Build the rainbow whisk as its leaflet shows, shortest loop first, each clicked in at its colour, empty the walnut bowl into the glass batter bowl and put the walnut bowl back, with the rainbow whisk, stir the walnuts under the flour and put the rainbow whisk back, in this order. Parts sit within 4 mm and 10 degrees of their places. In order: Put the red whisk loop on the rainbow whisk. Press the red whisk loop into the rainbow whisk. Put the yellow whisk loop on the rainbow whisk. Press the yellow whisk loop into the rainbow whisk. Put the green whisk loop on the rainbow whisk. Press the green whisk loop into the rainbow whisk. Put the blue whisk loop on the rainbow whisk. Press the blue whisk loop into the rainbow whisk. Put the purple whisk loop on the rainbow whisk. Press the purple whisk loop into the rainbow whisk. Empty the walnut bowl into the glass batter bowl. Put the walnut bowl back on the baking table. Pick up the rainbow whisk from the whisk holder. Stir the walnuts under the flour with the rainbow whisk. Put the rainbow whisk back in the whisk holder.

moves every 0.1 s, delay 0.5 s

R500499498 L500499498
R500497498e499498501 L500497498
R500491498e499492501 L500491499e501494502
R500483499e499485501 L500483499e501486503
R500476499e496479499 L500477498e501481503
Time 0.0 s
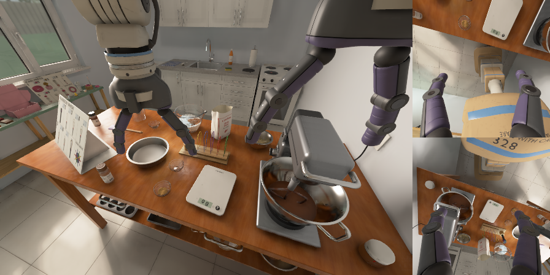C538 R532528288500600500400500502126t500426646i500574647e569471246 L473552308500600500600500498126t500575646i500426647e429480271 E501538

R500472499e491477495 L500472498e503478500
R500472498e491477495 L500471499e503478500
R500476498e497478500 L500475499e502479502
R500477498e499478502 L500477498e501479503
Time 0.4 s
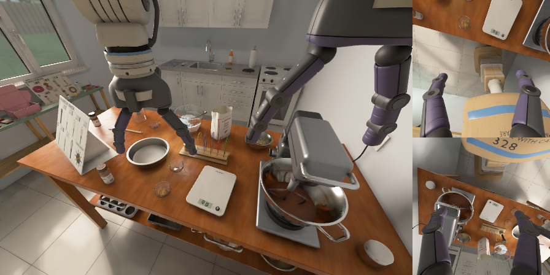C538 R532528288500600500400500502126t500426646i500574647e569472246 L474552308500600500600500498126t500575646i500426647e429481271 E501538

R500477499e499478501 L500477499e501479502
R500478499e499479501 L500478499e501480503
R500478498e499479501 L500478498e501480503
R500479498e501479503 L500479498e500481504
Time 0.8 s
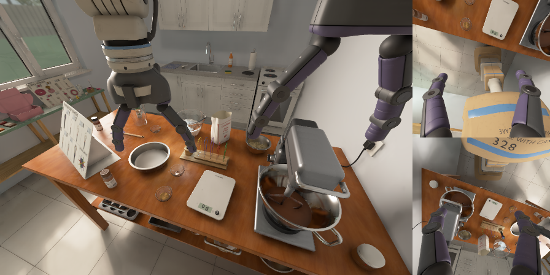C538 R532526288500600500400500502126t500426646i500574647e566472244 L474550308500600500600500498126t500575646i500426647e429482271 E501538

R500483498e508480509 L500483498e498483507
R500490499e509487510 L500490499e498490507
Re504496505
hold
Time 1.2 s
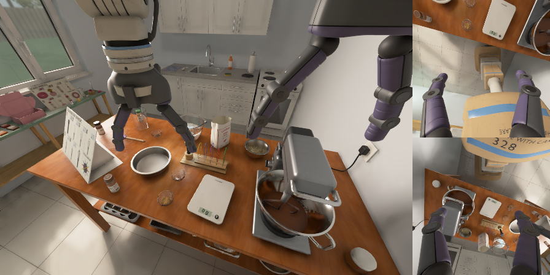C538 R532526288500600500400500502126t500426646i500574647e566471244 L474550308500600500600500498126t500575646i500426647e429482272 E501538

R500499497
hold
R500499498
R500499506 L500499498
